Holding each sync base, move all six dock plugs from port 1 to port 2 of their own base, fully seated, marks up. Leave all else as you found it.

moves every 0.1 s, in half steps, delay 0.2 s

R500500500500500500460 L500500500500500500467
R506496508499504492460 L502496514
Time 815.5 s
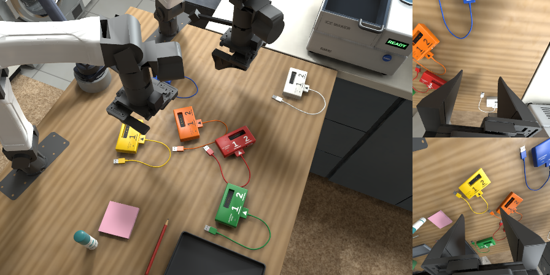C561 R460662358499600502553499585075 L517673410498600499556502583075

R515490522500510478460 L505488539501500502500
R528486551502518462460 L517486569501498497500
R540482587506528446469 L531484597498494490500
R547482619514536438500 L516486612497486482500
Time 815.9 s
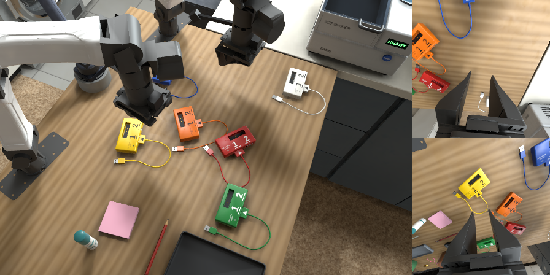C561 R460662359501600502554498584019 L517673411498600499555502583042

R552486638521542435500 L484492608495478476500
R556498648531546438500 L446504580495476472500
R556508652538548439500 L414516544494474470500
R553516656547548442500 L399528507495472472500
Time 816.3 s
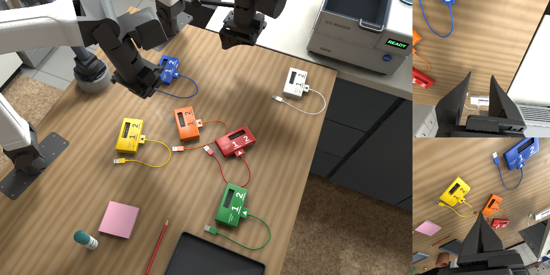C561 R462661376523597506558481579000 L518672426503600498547500588042

R553522656556550441500 L394538472493472473500
R549532646567548442500 L400552450495470476500
R543542632577548445500 L411564435497468482500
R534556603582542451500 L425570427498466484500
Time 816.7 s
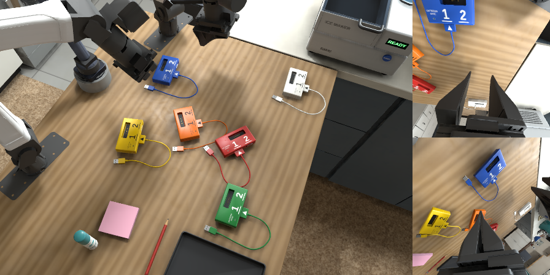C561 R464669397543589515563458566000 L501675430513599496543498590042

R523566577584534461500 L440568421
R523548551578528468500 L458560424495472487500
R534520529567524473500 L475546433493476488500
R538492523553516476500 L490530450
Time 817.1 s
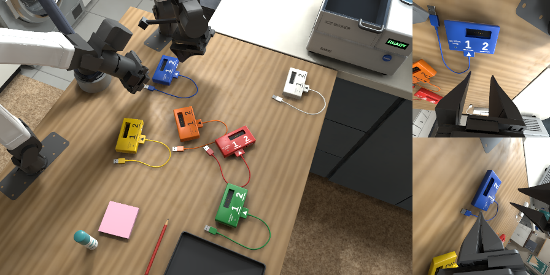C561 R462687408558576528564436542000 L487684421518598498538495592042

L500518468
R530464520530506483500 L505512481
hold
R507492508514502497500
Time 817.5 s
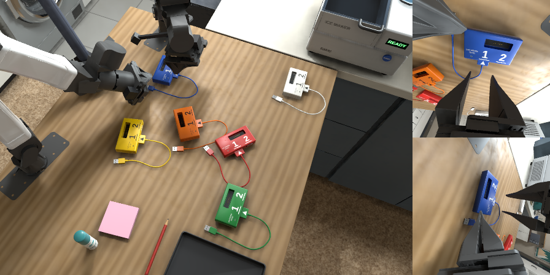C561 R465690409567564537560424523000 L484688414521598496531497595042

hold
hold
hold
R527496524514500497500 L497524482492498501500
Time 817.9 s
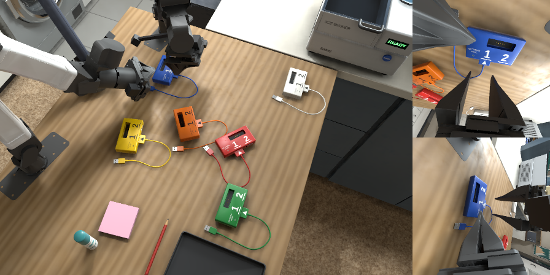C561 R467686411570559540557420519000 L484688414521598496529497596042

R550488542521500489500 L489540472487498505500
R546512538519500492500 L484558483490498506500
R531530528514500498500 L479566502497498510500
R517524515511500500500 L480554510502498510500
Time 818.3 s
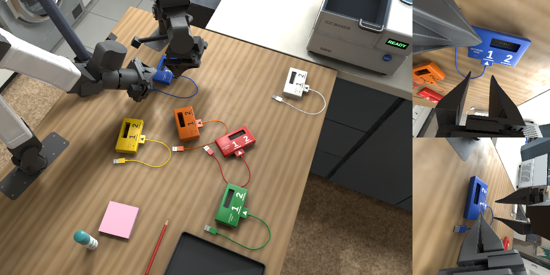C561 R469689412570559540557420518000 L484689413521597494529500596042

R507520508507500501500 L483538511503498507460
R498524494500500506500 L487524505502500506460
R489542483490500513500 L489514500500500504472
R480558472482502518500 L489514500
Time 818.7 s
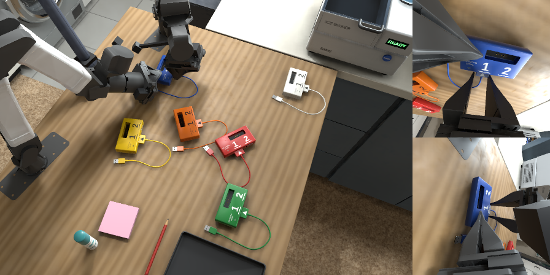C561 R471693414571557542556419516000 L483696415519598496529499596025

R473572461474502521500
R471574460
R471574460475502523500
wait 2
L529498475489496485500
L568484450480492467500
L603468430469486450500
L619458417465484441500
L576474447480492467500
L523490486497500497500
L496496500503504512500
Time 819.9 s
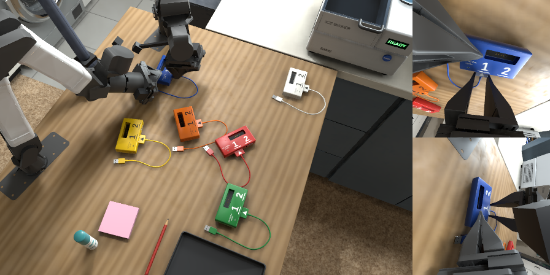C561 R471693413571558541556419517000 L484696414521598495528499596025

L488498503503506514500
R462574470 L489498500
hold
R465566473479498522500
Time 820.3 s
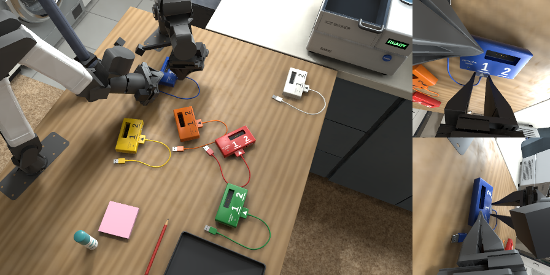C561 R472693412572558539556419516000 L487696414523597494527499596025

R484520487489498511500
R503474501497498499500
R512460504501496497500
R517458504500494496500
R525470507502492495500
R525492509503490492500
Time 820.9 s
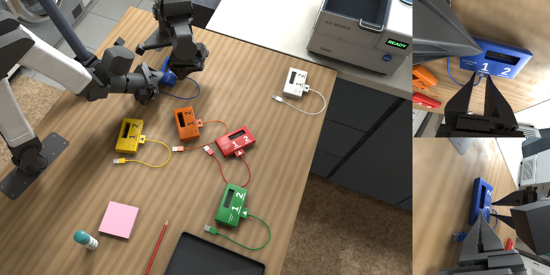C561 R472692412571558539557419516000 L486696413522597494527499596025

R512516502499492498500
R496538495496492502500
R487548490492494507500
R482550483489496509500
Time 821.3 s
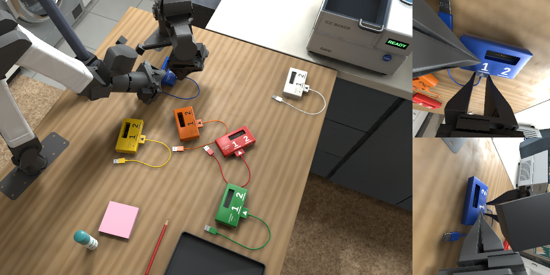C561 R475691412572557540555418516000 L486696413522597494528499596025

R475564469481500516500
R466582460475502523500
R463586457473502524500
hold
hold
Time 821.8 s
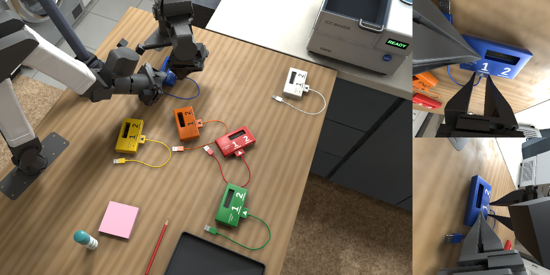C561 R475693412571558540556419518000 L486696414522597494528499596025

R464584459 L535484470489496483500
L577470440476490462500
L617450417463482442500
L639436406459478432500
L578460442477490470500
L499488487499504513500
L468498502506510530500
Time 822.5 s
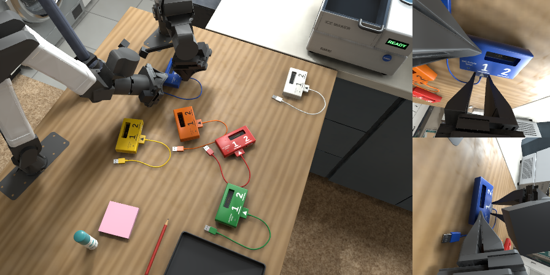C561 R476693411572558538556419517000 L492695412532595493525499597025

L455504507
L459504506507510527500
hold
hold
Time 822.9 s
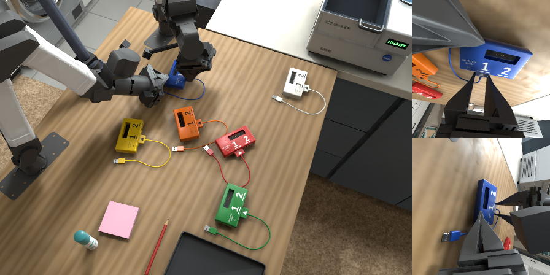C561 R476693410573558537556419518000 L493694411530595493526499597025

R478524488489496511500
R499476503499496498500 L464500506
R517464504501492493500
R534466503504488488500
R543476504503486486500
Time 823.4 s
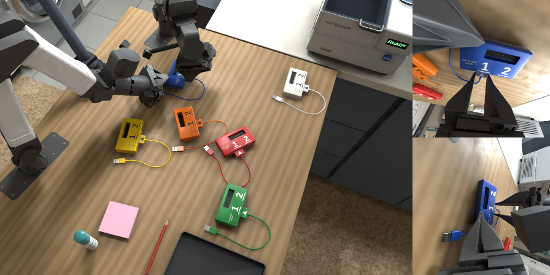C561 R476693410572558538556419517000 L493694411528596493527499596025

R545486503503486486500
R526508505501486491500
R501530502497486499500
R488538496495490504500
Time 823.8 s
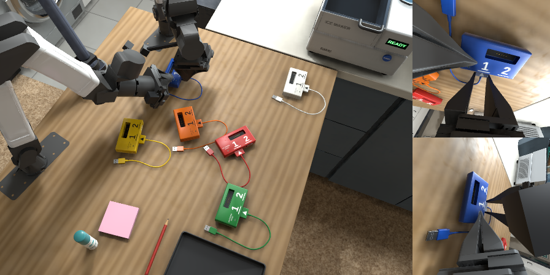C561 R480691408574555539552417518000 L490694412523597494528500596025

R482546488490494508500
R473564476481500516500
R466582464475502523500
R465584462474502526500
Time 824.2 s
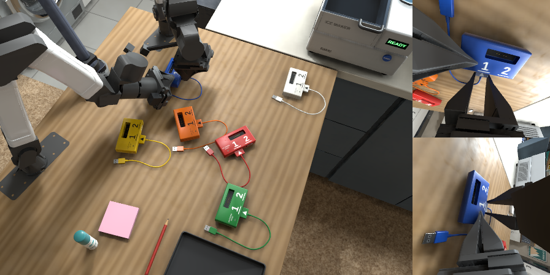C561 R481692409573554541551416520000 L490695412523597494528499596025

R465584462
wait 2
R382670412446498563500 L541480464485494480500
R302746365421492597500 L591460432469486456500
R241778336407484620500 L640434404456478434500
R207788324401480633500 L663416392448474422500
R262758347415486615500 L600448438468490455500
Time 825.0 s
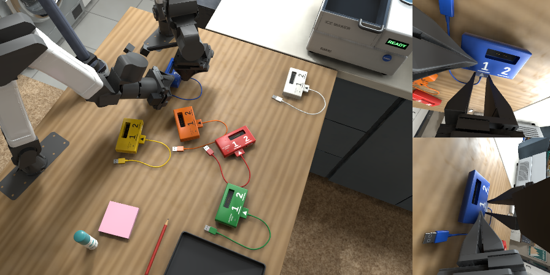C561 R480693408573556540552417522000 L491695412525597494527499596025

R333710382435494585500 L523482488493504492500
R399644427458498556500 L498490505500508504500
R451586464478498531500 L492492507500508506500
R459572474481498527500 L494492507500506506500
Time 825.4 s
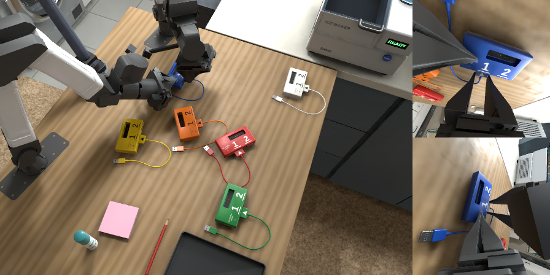C561 R480695407573557538553418522000 L494694410529595492528500596025

R457576474481496527500
L496492506
hold
R457574474478496526500
R478526489488498513500
R500476504497500499500
R497470508499506498500
R489476509500514500500
R488494513500518500500
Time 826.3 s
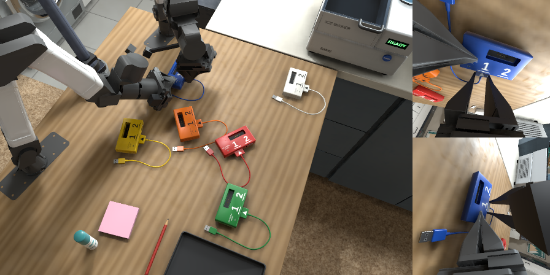C561 R481693408574555539551417520000 L493695410527596492529500596025

R490512513502522499500
R497524503
R501530493
R499542483495514504500
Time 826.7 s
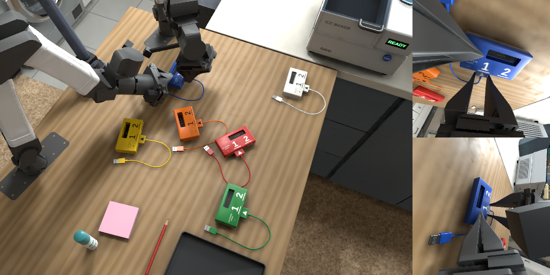C561 R479691411575555537552417519000 L493695410527596492529500596025

R491548473490510508500
R482564462483508516500
R473582450475508523500
R470586448474508526500
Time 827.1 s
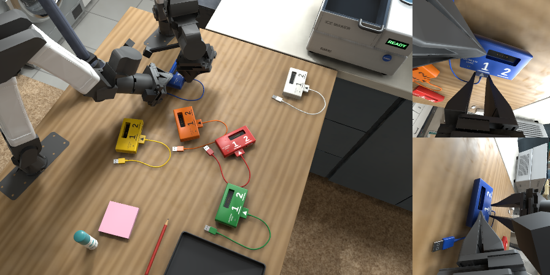C561 R480693410577554533552416516000 L493695411527596492529500596025

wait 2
R386670400443498562500 L551472462482494477500
R305746351414488596500 L606446420462484451500
R233786318397478622500 L655406387444472428500
R190802298388474639500 L684378369434466413500
R248768322403482617500 L637412401455482436500
R327720357422494588500 L572456444480502472500
R396640409452498556500 L530478477495510493500
R452578451475500530500 L506490498503514507500
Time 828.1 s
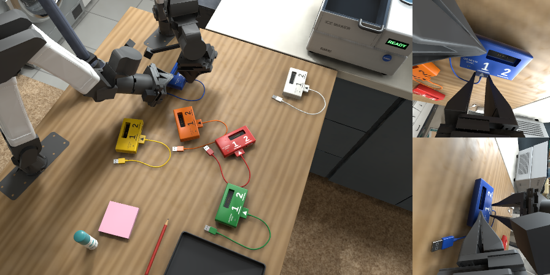C561 R478696409576557532554418520000 L495694409531595490529501596025

R461562462479500524500 L501494502506514508500
R460564465
L503492501
hold
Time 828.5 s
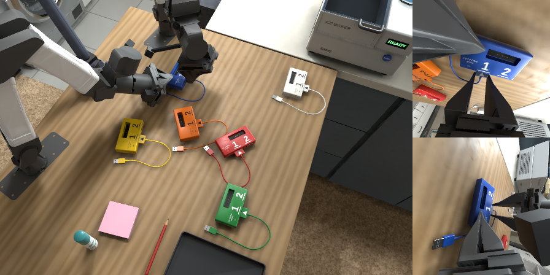C561 R479694409576556532554417518000 L495694409528596490532501595025

R459566463478498524500 L504492500503506501517
R482516482490500513500
R504462498502500499500 L504486500
R495450498504504498500 L504460500500504496500
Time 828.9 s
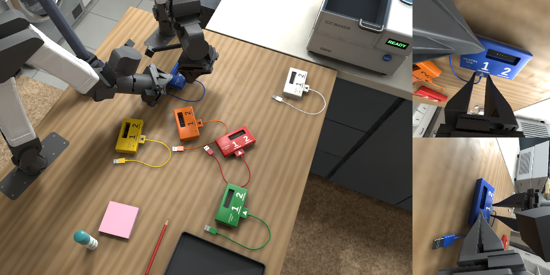C561 R479693409576556532553417517000 L494694410526596490534500594034

R484450493504508498500 L506436500499506492500
R490460497510512498500 L506452498503510490500
R497484499515516500500 L506482500504516490500
R499506498512516504500 L504504505509516490500
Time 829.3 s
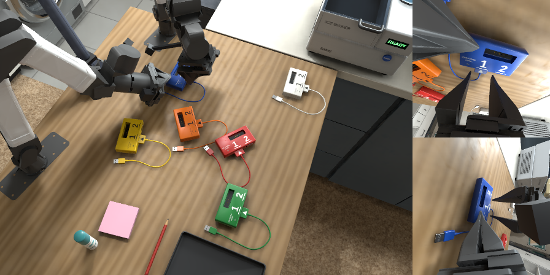C561 R478690409576556532553417517000 L494693410526596491535499594042

hold
hold
L503512507
hold
